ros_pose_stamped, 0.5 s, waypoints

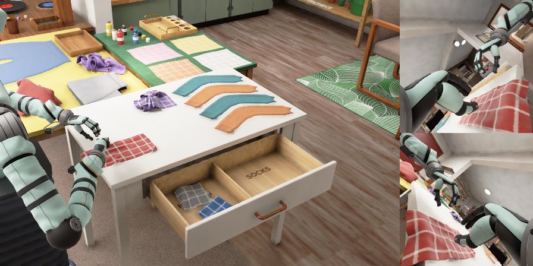R 384 -55 919, 43 53 -73, 46 57 68, 24, tips 13 21 105, 18 57 105, 4 58 105. L 385 59 920, 43 -53 -73, -46 57 -68, 24, tips 13 -21 104, 18 -57 105, 3 -58 105. Base. Camera -34 -1321 1853, 46 70 -55, 84 -54 2
right_pose: {position: {x: 0.3835, y: -0.0550, z: 0.9187}, orientation: {x: 0.312, y: 0.877, z: 0.344, w: 0.123}}
right_gripper: {position: 0.0238}
right_thumb: {thumb_x: 0.0128, thumb_y: 0.0208, thumb_z: 0.1046}
right_index: {index_x: 0.0180, index_y: 0.0569, index_z: 0.1053}
right_middle: {middle_x: 0.0037, middle_y: 0.0576, middle_z: 0.1051}
left_pose: {position: {x: 0.3855, y: 0.0592, z: 0.9197}, orientation: {x: -0.312, y: 0.877, z: -0.345, w: 0.121}}
left_gripper: {position: 0.0242}
left_thumb: {thumb_x: 0.0127, thumb_y: -0.0207, thumb_z: 0.1044}
left_index: {index_x: 0.0176, index_y: -0.0572, index_z: 0.1050}
left_middle: {middle_x: 0.0033, middle_y: -0.0577, middle_z: 0.1054}
base: {forward: 0.0000, left: 0.0000, turn_left: 0.000}

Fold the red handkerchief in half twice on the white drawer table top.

right_pose: {position: {x: 0.4844, y: -0.0383, z: 0.9097}, orientation: {x: 0.317, y: 0.904, z: 0.270, w: 0.093}}
right_gripper: {position: 0.0241}
right_thumb: {thumb_x: 0.0127, thumb_y: 0.0209, thumb_z: 0.1048}
right_index: {index_x: 0.0180, index_y: 0.0578, index_z: 0.1056}
right_middle: {middle_x: 0.0037, middle_y: 0.0571, middle_z: 0.1049}
left_pose: {position: {x: 0.4849, y: 0.0435, z: 0.9094}, orientation: {x: -0.317, y: 0.905, z: -0.270, w: 0.091}}
left_gripper: {position: 0.0244}
left_thumb: {thumb_x: 0.0127, thumb_y: -0.0207, thumb_z: 0.1047}
left_index: {index_x: 0.0176, index_y: -0.0573, index_z: 0.1054}
left_middle: {middle_x: 0.0033, middle_y: -0.0571, middle_z: 0.1050}
base: {forward: 0.0000, left: -0.0002, turn_left: 0.000}
